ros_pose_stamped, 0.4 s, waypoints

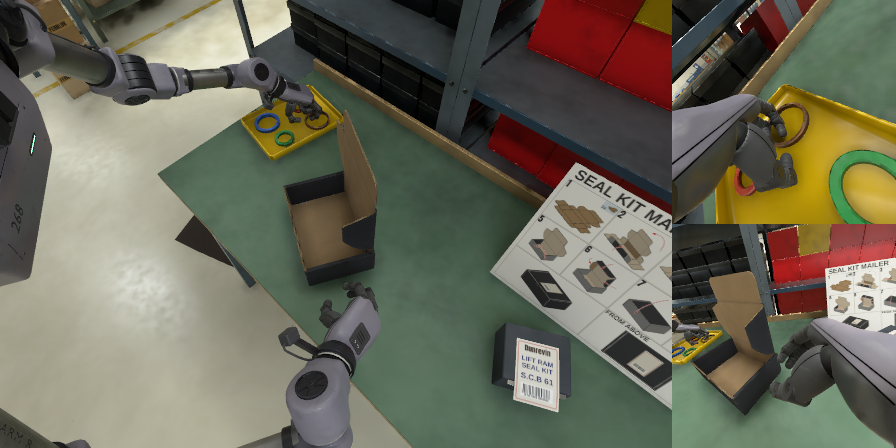R 432 -149 177, -13 70 -70, 96 28 10, 29, tips 15 25 124, 23 70 125, 5 69 125, -13 69 122, -33 70 109. L 497 505 2, 4 0 -100, -100 0 -4, 14, tips 16 -26 108, 23 -67 109, 5 -44 75, -11 -40 66, -27 -38 60. Base. Camera 400 -399 841, 9 52 -85, 96 -27 -6
right_pose: {position: {x: 0.4317, y: -0.1494, z: 0.1768}, orientation: {x: -0.539, y: -0.749, z: -0.268, w: 0.278}}
right_gripper: {position: 0.0295}
right_thumb: {thumb_x: 0.0147, thumb_y: 0.0249, thumb_z: 0.1242}
right_index: {index_x: 0.0225, index_y: 0.0697, index_z: 0.1253}
right_middle: {middle_x: 0.0050, middle_y: 0.0690, middle_z: 0.1248}
right_ring: {ring_x: -0.0128, ring_y: 0.0693, ring_z: 0.1219}
right_little: {little_x: -0.0329, little_y: 0.0701, little_z: 0.1092}
left_pose: {position: {x: 0.4975, y: 0.5053, z: 0.0024}, orientation: {x: -0.707, y: 0.707, z: -0.016, w: 0.013}}
left_gripper: {position: 0.0137}
left_thumb: {thumb_x: 0.0158, thumb_y: -0.0264, thumb_z: 0.1077}
left_index: {index_x: 0.0227, index_y: -0.0665, index_z: 0.1095}
left_middle: {middle_x: 0.0050, middle_y: -0.0437, middle_z: 0.0746}
left_ring: {ring_x: -0.0113, ring_y: -0.0404, ring_z: 0.0662}
left_little: {little_x: -0.0271, little_y: -0.0379, little_z: 0.0596}
base: {forward: 0.0000, left: 0.0000, turn_left: 0.000}

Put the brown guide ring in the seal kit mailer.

right_pose: {position: {x: 0.4316, y: -0.1496, z: 0.1768}, orientation: {x: -0.539, y: -0.749, z: -0.268, w: 0.278}}
right_gripper: {position: 0.0296}
right_thumb: {thumb_x: 0.0147, thumb_y: 0.0247, thumb_z: 0.1242}
right_index: {index_x: 0.0223, index_y: 0.0698, index_z: 0.1253}
right_middle: {middle_x: 0.0050, middle_y: 0.0691, middle_z: 0.1248}
right_ring: {ring_x: -0.0126, ring_y: 0.0693, ring_z: 0.1219}
right_little: {little_x: -0.0325, little_y: 0.0700, little_z: 0.1092}
left_pose: {position: {x: 0.4968, y: 0.5050, z: 0.0007}, orientation: {x: -0.707, y: 0.707, z: -0.016, w: 0.014}}
left_gripper: {position: 0.0072}
left_thumb: {thumb_x: 0.0158, thumb_y: -0.0304, thumb_z: 0.1086}
left_index: {index_x: 0.0226, index_y: -0.0606, index_z: 0.1095}
left_middle: {middle_x: 0.0050, middle_y: -0.0429, middle_z: 0.0747}
left_ring: {ring_x: -0.0113, ring_y: -0.0405, ring_z: 0.0662}
left_little: {little_x: -0.0269, little_y: -0.0380, little_z: 0.0596}
